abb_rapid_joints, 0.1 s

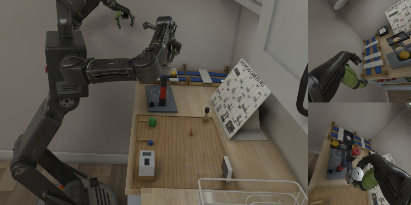R joints 106 40 -79 100 97 -72 17, 485 -78 1184, -1 2 -100, 68 73 0, 43, tips 15 16 124, 24 74 125, 6 74 125, -10 42 56, -22 42 51. L joints 109 86 -60 122 87 -95 38, 372 379 1247, 17 2 -99, -98 -8 -17, 60, tips 15 -10 124, 24 -84 126, 6 -85 126, -10 -40 66, -21 -39 59. Torso joints 450. Base. Camera 5 -1378 1667, 28 84 -46, 96 -28 5
T_ROB_R: MoveAbsJ [105.9,39.9,-79.0,99.6,96.9,-72.4,16.9], vmax, fine, tool0;
T_ROB_R: g_MoveTo 42.6;
T_ROB_R: Set_thumb [14.9,16.2,124.3];
T_ROB_R: Set_index [23.9,73.6,125.4];
T_ROB_R: Set_middle [6.2,74.0,125.0];
T_ROB_R: Set_ring [-9.7,42.3,56.1];
T_ROB_R: Set_little [-21.9,41.8,51.2];
T_ROB_L: MoveAbsJ [108.9,86.1,-59.7,122.3,86.8,-95.1,38.4], vmax, fine, tool0;
T_ROB_L: g_MoveTo 59.7;
T_ROB_L: Set_thumb [15.2,-9.7,124.5];
T_ROB_L: Set_index [24.1,-84.2,125.9];
T_ROB_L: Set_middle [6.0,-84.7,125.8];
T_ROB_L: Set_ring [-9.6,-39.9,65.9];
T_ROB_L: Set_little [-21.1,-38.8,59.3];
Set_torso [449.5];
Set_base [0.0,0.0,0.0];

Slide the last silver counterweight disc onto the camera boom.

T_ROB_R: MoveAbsJ [105.4,40.3,-79.2,100.2,96.4,-71.9,17.1], vmax, fine, tool0;
T_ROB_R: g_MoveTo 28.2;
T_ROB_R: Set_thumb [15.8,32.0,121.7];
T_ROB_R: Set_index [22.8,65.7,124.0];
T_ROB_R: Set_middle [6.1,66.7,123.3];
T_ROB_R: Set_ring [-9.9,42.6,56.1];
T_ROB_R: Set_little [-21.1,40.9,51.7];
T_ROB_L: g_MoveTo 59.4;
T_ROB_L: Set_thumb [15.1,-9.9,124.5];
T_ROB_L: Set_index [24.1,-84.6,125.8];
T_ROB_L: Set_middle [5.9,-85.2,125.8];
T_ROB_L: Set_ring [-9.6,-40.3,65.8];
T_ROB_L: Set_little [-20.9,-39.0,58.6];
Set_base [0.0,-0.1,0.0];
